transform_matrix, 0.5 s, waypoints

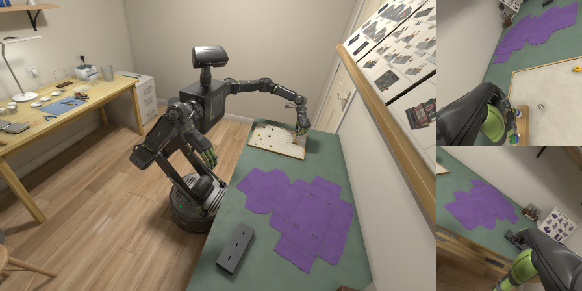R 256 -441 251, 0 0 -100, 100 0 0, 96, tips 15 -12 123, 21 106 124, 4 106 125, -13 107 122, -28 104 102. L 581 276 75, 0 0 -100, -63 78 0, 1, tips 18 -34 107, 19 -56 108, 6 -45 64, -10 -41 58, -22 -41 52. Base. Camera 588 -1036 835, -32 73 -60, 89 45 6
right matrix: 0.000 1.000 -0.002 0.256 1.000 0.000 0.002 -0.441 0.002 -0.002 -1.000 0.251; gripper: 0.096; thumb: 0.015 -0.012 0.123; index: 0.021 0.106 0.124; middle: 0.004 0.106 0.125; ring: -0.013 0.107 0.122; little: -0.028 0.104 0.102
left matrix: -0.777 -0.630 0.002 0.581 -0.630 0.777 0.005 0.276 -0.005 0.002 -1.000 0.075; gripper: 0.001; thumb: 0.018 -0.034 0.107; index: 0.019 -0.056 0.108; middle: 0.006 -0.045 0.064; ring: -0.010 -0.041 0.058; little: -0.022 -0.041 0.052
base: 0.000 0.000 0.000

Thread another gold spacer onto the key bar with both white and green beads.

right matrix: 0.000 1.000 -0.001 0.256 1.000 0.000 0.001 -0.440 0.001 -0.001 -1.000 0.251
left matrix: -0.777 -0.630 0.002 0.581 -0.630 0.777 0.005 0.276 -0.005 0.002 -1.000 0.074; gripper: 0.013; thumb: 0.018 -0.026 0.107; index: 0.018 -0.066 0.108; middle: 0.006 -0.044 0.070; ring: -0.010 -0.040 0.061; little: -0.022 -0.041 0.055
